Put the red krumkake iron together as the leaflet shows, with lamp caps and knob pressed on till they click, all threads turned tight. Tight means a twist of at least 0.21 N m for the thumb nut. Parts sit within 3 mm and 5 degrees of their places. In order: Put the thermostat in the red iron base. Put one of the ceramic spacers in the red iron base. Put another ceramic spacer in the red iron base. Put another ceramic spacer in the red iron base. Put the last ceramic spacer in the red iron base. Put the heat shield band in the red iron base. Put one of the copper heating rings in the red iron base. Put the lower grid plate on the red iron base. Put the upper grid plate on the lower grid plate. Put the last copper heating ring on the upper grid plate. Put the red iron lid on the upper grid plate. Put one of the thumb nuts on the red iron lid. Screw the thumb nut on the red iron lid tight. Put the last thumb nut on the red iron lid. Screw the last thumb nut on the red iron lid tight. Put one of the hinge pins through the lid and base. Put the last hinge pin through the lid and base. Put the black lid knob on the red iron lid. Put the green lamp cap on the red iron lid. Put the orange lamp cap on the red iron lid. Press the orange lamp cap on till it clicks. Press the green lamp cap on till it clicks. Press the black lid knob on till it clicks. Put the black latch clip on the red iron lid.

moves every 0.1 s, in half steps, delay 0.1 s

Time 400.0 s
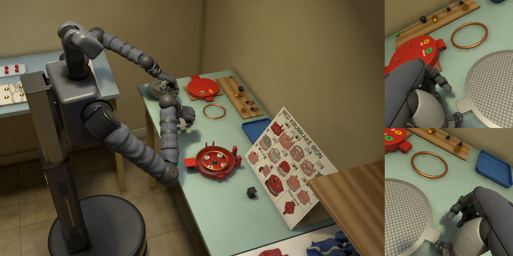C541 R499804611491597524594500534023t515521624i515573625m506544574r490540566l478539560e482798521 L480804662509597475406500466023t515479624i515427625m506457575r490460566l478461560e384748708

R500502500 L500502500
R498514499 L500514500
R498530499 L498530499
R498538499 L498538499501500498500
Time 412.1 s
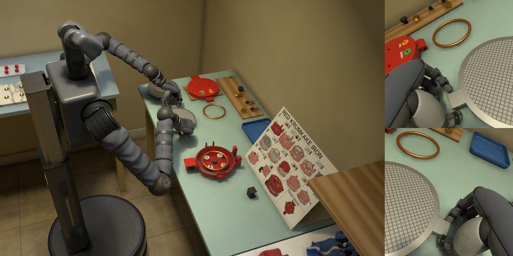C541 R499816604493596525597500526009t515530624i515564625m507545563r490543556l478542551e475802511 L485815655507597475403500474022t516479624i516426625m507457570r490460560l479460555e392753706

Lt499496500i500505500r500500502l500500504
L499498502m500499501r500500502
L500496500i500503500r500500502
L500494500r500500502
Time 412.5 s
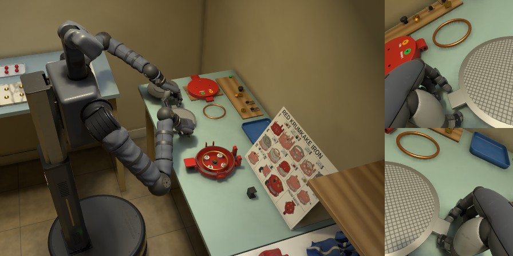C541 R499816604493596525597500526009t515530624i515564625m507545563r490543556l478542551e475802511 L485815656507597475403500474021t515478624i515427625m506457573r490460564l478461559e392753706

Lm500500501
hold
hold
L498500499
L498500499501500498500
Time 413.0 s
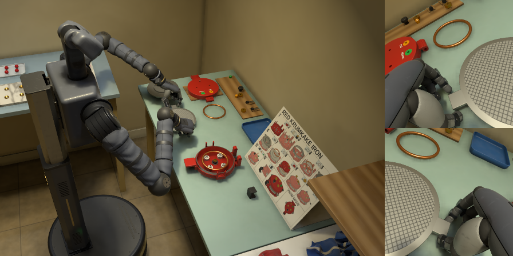C541 R499816604493596525597500526009t515530624i515564625m507545563r490543556l478542551e475802511 L485814656507597475403500474020t515478625i515428625m506457574r490460566l478461560e392752706

L500502497501498496500
L500502497
hold
hold
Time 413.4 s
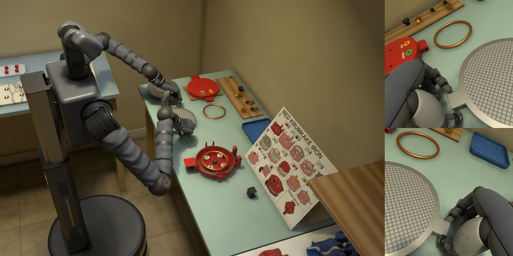C541 R499816604493596525597500526009t515530624i515564625m507545563r490543556l478542551e475802511 L485814655509597476404502473020t515478625i515428625m506457574r490460566l478461560e391753706

Lt500495500i500504500
hold
Lt500495500i500505500
Lt500495500i500505500
Lt500495500i500505500
